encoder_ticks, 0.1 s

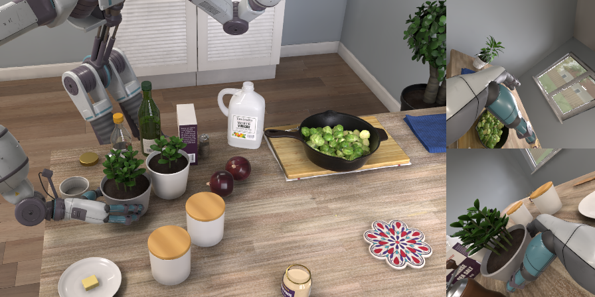R joints 71 92 -107 96 33 51 101, 420 -495 55, 8 93 -36, 100 -9 -1, 119, tips 20 -13 151, 29 129 154, 6 122 155. L joints 37 45 17 129 69 -59 85, 651 305 509, 40 -90 -16, -91 -41 6, 119, tips 21 13 152, 30 -130 154, 6 -130 154. Torso joints 473. Camera 1230 -1249 1067, -42 68 -61, 84 54 2
2855,3099,827,3140,2421,2633,3197,119,20,-13,151,29,129,154,6,122,155,2472,2558,2246,3512,2831,1373,3016,119,21,13,152,30,-130,154,6,-130,154,473

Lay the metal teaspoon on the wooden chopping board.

2857,3101,832,3135,2409,2642,3213,104,23,11,155,29,111,158,6,116,155,2471,2558,2247,3512,2832,1373,3015,119,21,13,152,30,-130,154,6,-130,154,473
